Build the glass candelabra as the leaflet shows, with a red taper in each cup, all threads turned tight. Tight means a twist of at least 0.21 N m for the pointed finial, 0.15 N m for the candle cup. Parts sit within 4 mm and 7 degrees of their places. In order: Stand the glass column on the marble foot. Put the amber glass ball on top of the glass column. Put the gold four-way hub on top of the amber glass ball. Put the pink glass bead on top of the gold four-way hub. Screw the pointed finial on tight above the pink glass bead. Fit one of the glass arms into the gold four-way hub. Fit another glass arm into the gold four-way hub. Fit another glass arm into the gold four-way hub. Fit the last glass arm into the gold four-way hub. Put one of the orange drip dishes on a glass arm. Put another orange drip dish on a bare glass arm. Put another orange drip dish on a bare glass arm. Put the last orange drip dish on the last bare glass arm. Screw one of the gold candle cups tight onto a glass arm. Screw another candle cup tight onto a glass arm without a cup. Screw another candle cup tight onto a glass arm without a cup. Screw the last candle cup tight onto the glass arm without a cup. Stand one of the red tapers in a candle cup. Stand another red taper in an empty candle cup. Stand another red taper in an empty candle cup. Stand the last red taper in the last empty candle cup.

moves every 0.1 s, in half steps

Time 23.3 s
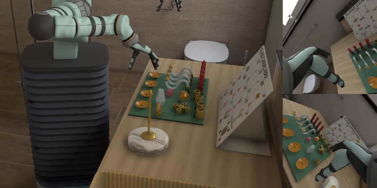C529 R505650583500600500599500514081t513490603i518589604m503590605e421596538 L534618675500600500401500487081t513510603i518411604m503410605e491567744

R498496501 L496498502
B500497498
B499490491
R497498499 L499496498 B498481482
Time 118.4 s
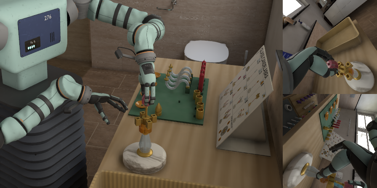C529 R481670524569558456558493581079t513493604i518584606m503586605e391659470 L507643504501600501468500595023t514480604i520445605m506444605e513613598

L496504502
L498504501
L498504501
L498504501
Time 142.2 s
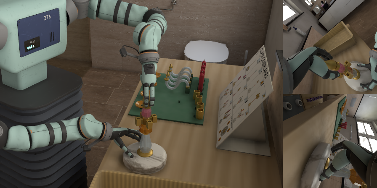C529 R499695509574559467545493589079t504494604i514587604m503585605e398651463 L507643505500600501473499596043t513489605i520433605m506433605e514608599

L499498498500398500500
L499498498500398500500
L499498498500400500500t500499500i500501500m500501500
L502498499502398499500t500495500i500505500m500505500
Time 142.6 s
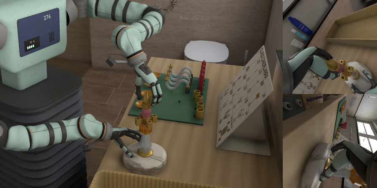C529 R499695509574558467545493589079t504494604i514587604m503585605e398651463 L507643504498600499414499551042t513488605i520434605m506433605e513603589

L502498499504398498500
L499498498504414498500t500495500i500505500m500505500
L500496500503432496500t500495500i500505500m500505500
L501496502502458499500t500495500i500505500m500505500
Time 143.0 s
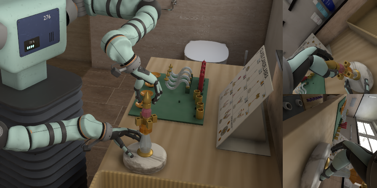C529 R499695509574558467545493589079t504495604i514587604m503585605e398651463 L507643504500600500400500494030t513482605i520440605m506440605e508592574

Lt500495500i500505500m500505500
Lt500495500i500505500m500505500
Lt500495500i500505500m500505500
Lt500498500i500501500m500501500
L500498500500502500500t500491498i500503499m499503498
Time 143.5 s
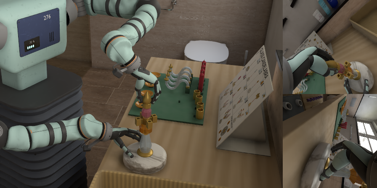C529 R499695509574559467545493589079t504494604i514587604m503585605e398651463 L507643504499600500400499491023t513480605i520444606m506444606e507590572

L500498500500514500500t501485495i499506498m499507497
L500498500500532500500t502481494i499508497m499509496
L501498502500552500500
L501498502500568500500t501483495i499509498m500510497
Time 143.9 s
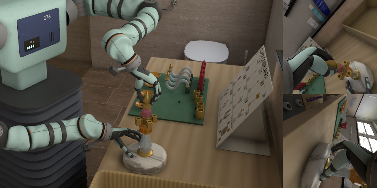C529 R499695509574559467545493589079t504495604i514587604m503585605e398651463 L507643504499600501401499514019t514477604i520445605m505444605e510595577

L501498502498576501500t500483495
L501496502498578501500m500509497
L499498503498578501500
L499498503498578501500
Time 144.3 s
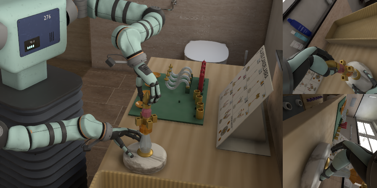C529 R499695509574559467545493589079t504494604i514587604m503585605e398651463 L507643504500600500425499566019t514477604i520446605m505445605e513604591

L501498502500580500500
L501498502500580500500
L501498502498578501500
L501498502499578503500e498522514
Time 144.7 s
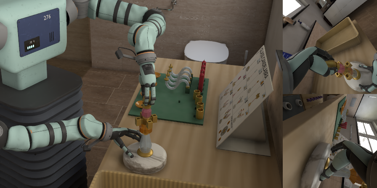C529 R499695509574559467545493589079t504494604i514587604m503585605e398651463 L507643504500600501476500597019t514477604i520446605m505445605e514608599

L501498502499578503500
L501498502499578503500
L501498502498578501500t498483495
L500498500500580500500
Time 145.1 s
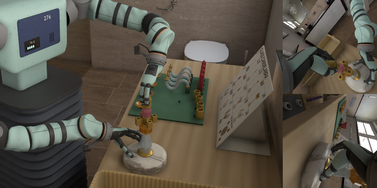C529 R499695509574559467545493589079t504494604i514587604m503585605e398651463 L507644505500600500534500594019t514476604i520446605m505445605e513612597

L500496500501580502500
L500496500501578502500
L500498500500578500500
L500498500500578500500
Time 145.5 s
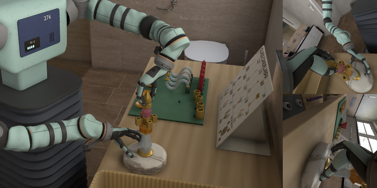C529 R499695509574559467545493589079t504494604i514587604m503585605e398651463 L507644505500600500581500558019t513476604i520446605m505444605e511611585

L500496500500568500500
L500496500500554500500t500485495i498508497
L500496500502534499500t500493499i499503499m500504499
L500496500502514499500t500501500i500499500m500499500
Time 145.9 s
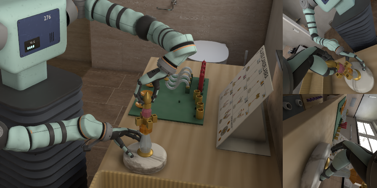C529 R499695509574559467545493589079t504494604i514587604m503585605e398651463 L507644505500600499598501521019t513477604i520445605m505444606e507607574

hold
Lt499501500i500499500m500498500
Lt499501500i500498500m500498500
Lt500503500i500496500m500496500
Lt500510499i500490499m500492499
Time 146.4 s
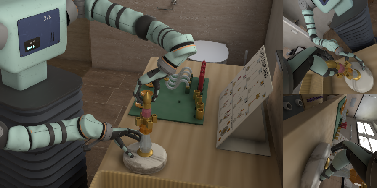C529 R499695509574559467545493589079t504494604i514587604m503585605e398651463 L507643505500600500598500520028t513481605i520441606m505440606e507607574

Lt500510500i500490500m500492500
Lt500507500i500493500m500494500
hold
hold
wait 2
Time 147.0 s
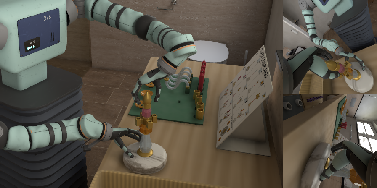C529 R499695509574559467545493589079t504494604i514587604m503585605e398651463 L507643505500600500598500520044t513489605i520433605m505433606e507607574

L498498501500486500500
L498498501501468502500
L501498502501440502500
L501498502500414500500
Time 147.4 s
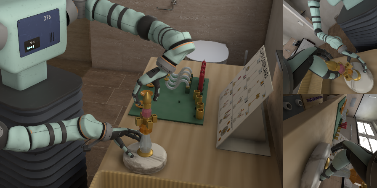C529 R499695509574559468545493589079t504494604i514587604m503585605e398651463 L507643505499600501590500544044t513489605i520433605m505433606e509609580

L501498502500402500500
L498498501500398500500
L498498501500398500500e511500562
L500498500498400501500
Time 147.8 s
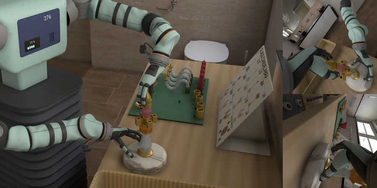C529 R499695509574559467545493589079t504494604i514587604m503585605e398651463 L507643505500600502534498594044t513489605i520433605m505433606e513611596

L499498498497400499500
R499512498 L497498499499400498500
L499498498500398500500e501480479
L499498498500398500500
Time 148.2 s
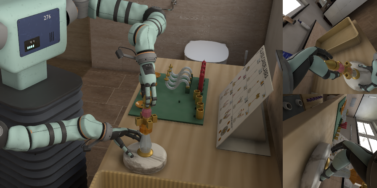C529 R499695509574558467545493589079t503494603i513587604m503585605e398651463 L507644505499600501459499591044t513489605i520433605m505433606e514606598

L501498497500398500500
L501498497500400500500t500496500i500503500m500503500
L499496498502400499500t500494500i500505500m500506500
L500496500504402498500i500505500
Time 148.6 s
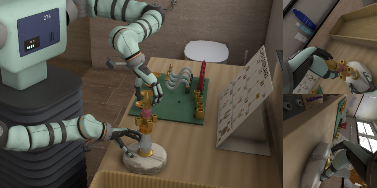C529 R499695509574558467545493589079t503494603i513587604m503585605e398651464 L507644504498600499407498537039t513486605i520435605m505435606e512598584

L502496499504418498500t500495500i500505500m500506500
L502496499504438498500t500495500i500506500m500506500
L500496500502466499500i500506500m500506500
Lt500495500i500506500m500506500
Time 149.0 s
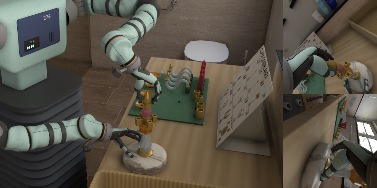C529 R499695509574558467545492589078t503495604i513587604m503585605e398651464 L507643504499600500400499491026t513481605i520442606m505442606e507589572

Lt500495500i500506500m500501500
Lt500497500i500504500
L499500503502502499500t500493498i499503499m500505498
L499500503500506500500t501487497i498506498m500509497
